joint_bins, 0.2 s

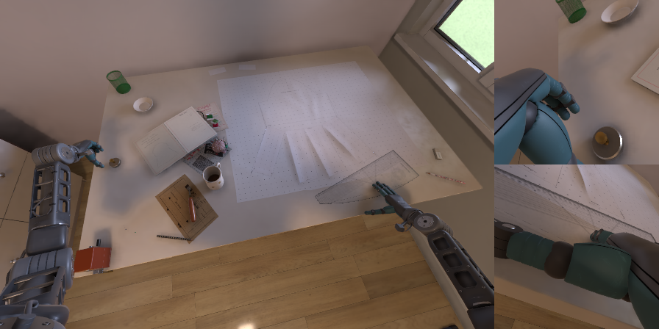R joints 20 57 -43 61 95 -25 -37, 527 -529 735, 2 1 -100, 98 20 2, 96, tips 120 12 55, 27 144 96, 5 157 98, -18 146 97. L joints 2 41 26 70 32 -56 6, 459 723 847, 0 0 -100, -80 -60 1, 72, tips 15 -3 125, 21 -90 126, 4 -90 125, -12 -91 122. Torso joints 494. Base. Head 12 64. Camera 221 13 1557, 43 9 -90, 21 -98 0

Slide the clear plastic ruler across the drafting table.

129 130 127 131 124 127 133 255 128 128 128 127 128 128 127 125 131 128 128 128 128 128 128 128 128 128 128 191 128 128 128 128 128 128 128 128 128 128 128 128 128 128 128 128 128 128
